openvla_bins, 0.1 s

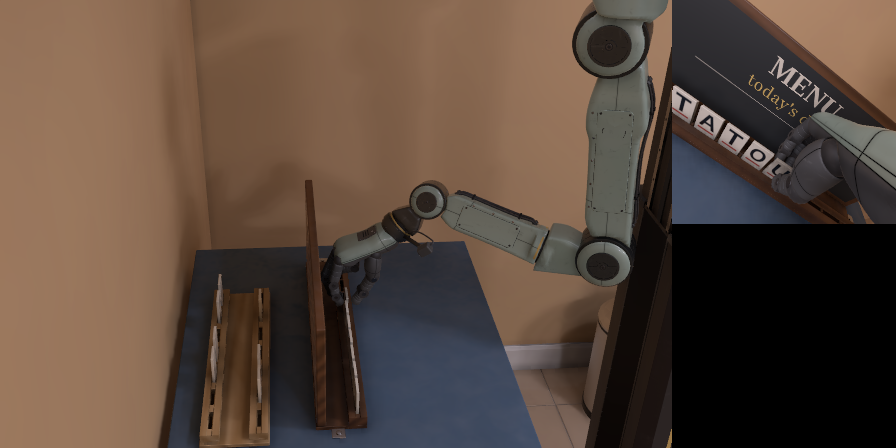R 25 147 1728, -16 86 48, -99 -11 -13, 16, tips 19 40 149, 30 75 149, 8 75 149, -14 51 70. Camera 1060, 0 -86 -50

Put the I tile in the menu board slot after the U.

130 121 124 128 128 128 61 128 128 128 128 128 128 128 127 128 128 127 130
